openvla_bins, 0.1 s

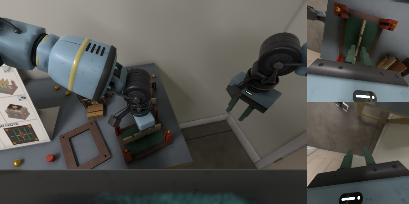R 264 34 475, -1 65 76, -62 -60 50, 34. L -40 97 532, 0 65 76, -44 -69 58, 18. Base. Head 0 50. Camera 541, 0 -64 -77

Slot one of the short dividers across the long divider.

115 124 135 128 131 132 38 121 126 114 128 128 128 41 128 128 128 128 128
